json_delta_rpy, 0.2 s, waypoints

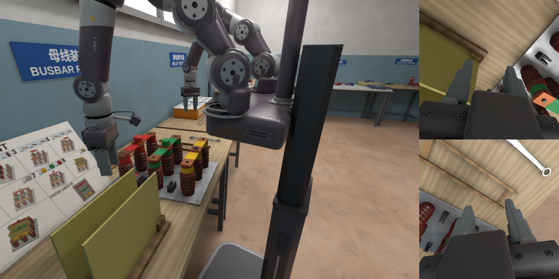R 466 -211 1081, 1 0 -100, -51 -86 -1, 47. L 325 398 1058, 0 -1 -100, 60 -80 1, 49. Base. Camera -165 682 1351, 45 -80 -39, -87 -50 1

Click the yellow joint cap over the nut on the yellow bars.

{"right": {"position": {"x": -1.1, "y": -0.6, "z": 0.1}, "rotation": {"roll": 0.0, "pitch": 0.3, "yaw": 0.0}}, "left": {"position": {"x": 30.8, "y": 41.7, "z": -46.3}, "rotation": {"roll": 0.1, "pitch": -0.6, "yaw": 3.1}, "grip": 0.54}, "base": {"forward": 0.1, "left": 0.1, "turn_left": -0.1}}
